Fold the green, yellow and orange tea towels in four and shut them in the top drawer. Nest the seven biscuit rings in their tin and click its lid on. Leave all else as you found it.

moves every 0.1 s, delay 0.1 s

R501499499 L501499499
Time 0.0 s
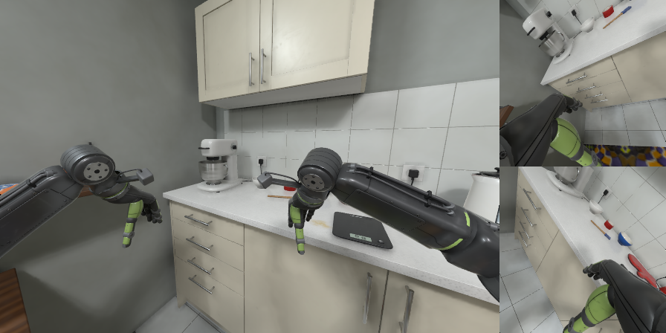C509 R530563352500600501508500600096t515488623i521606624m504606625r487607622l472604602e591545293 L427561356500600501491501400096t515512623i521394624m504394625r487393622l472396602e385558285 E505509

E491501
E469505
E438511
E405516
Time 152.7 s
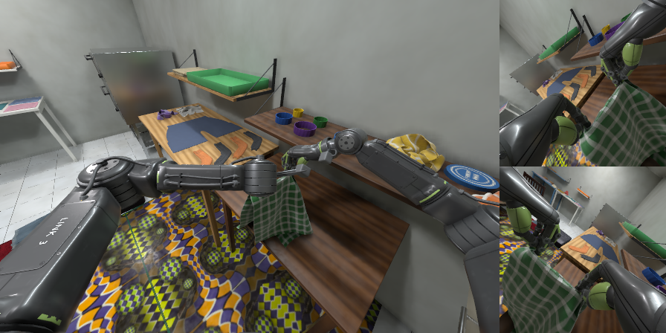C538 R535598365479598506427480566000t511553620i523555627m504566624r488553620l473556609e608572288 L507598346505598521516520403000t510446618i522450626m505431623r487445622l472444609e431560310 E500538

hold
hold
hold
hold
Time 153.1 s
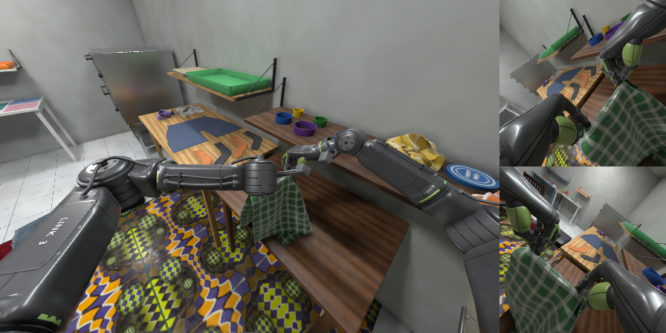C538 R535598365479598506427480566000t511553620i523555627m504566624r488553620l473556609e608572288 L507597346505598521516520403000t510446618i522450626m505431623r487445622l472444609e431559310 E500538

hold
hold
hold
hold
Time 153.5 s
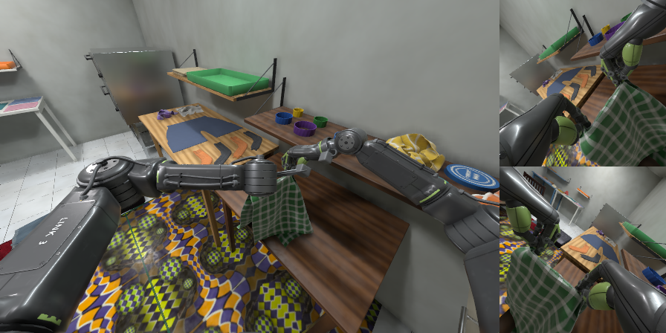C538 R535598365479598506427480566000t511553620i523555627m504566624r488553620l473556609e608572288 L507597346505598521516520403000t510446618i522450626m505431623r487445622l472444609e431559310 E500538

hold
hold
hold
hold
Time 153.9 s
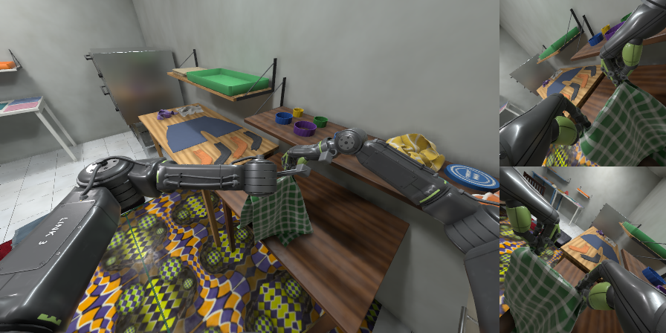C538 R535598365479598506427480566000t511553620i523555627m504566624r488553620l473556609e608572288 L507597346505598521516520403000t510446618i522450626m505431623r487445622l472444609e431559310 E500538

hold
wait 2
R502493500 L498495498
R502489499 L498490498
R501484499 L499485498
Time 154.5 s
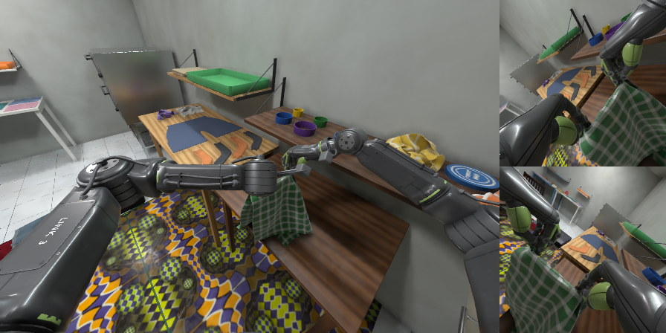C538 R535598365479598506427480566000t511553620i523555627m504566624r488553620l473556609e608572288 L507597346505598521516520403000t510446618i522450626m505431623r487445622l472444609e431559310 E500538

R501480498 L499482497
R501477498 L499480497
R501476498501501500500 L499478497
R500476497 L499477497
